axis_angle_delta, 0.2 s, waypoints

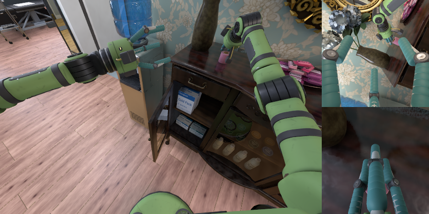R 778 -392 1111, 72 -23 -66, 5 -93 38, 25. L 508 -33 1246, 31 -94 11, -72 -31 -62, 80. Camera 128 -5 1406, 65 -4 -76, -6 -100 0

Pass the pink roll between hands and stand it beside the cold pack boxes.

right position: -1.6 0.7 -0.6; rotation: -0.27 -0.50 0.82 0.3
left position: 1.1 -3.4 -0.5; rotation: 0.30 0.51 0.80 3.8
